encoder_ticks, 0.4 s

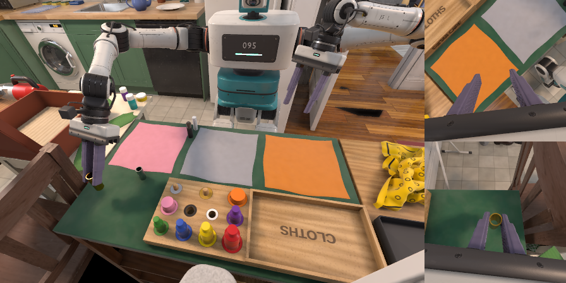R joints 109 50 -115 79 -98 55 41, 678 -381 100, 57 -8 -82, -14 -99 1, 24. L joints 122 65 -88 139 109 -85 42, 332 180 179, 28 -19 -94, -56 -83 0, 62. Torso joints 205. Base. Camera 913 46 553, -69 -19 -70, -22 97 -5
3293,2620,743,2944,928,2676,2514,24,3439,2783,1049,3626,3293,1081,2529,62,205,0,0,2048

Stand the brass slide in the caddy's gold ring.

3338,2579,757,3007,928,2731,2580,16,3440,2783,1050,3626,3294,1080,2529,62,204,0,0,2048
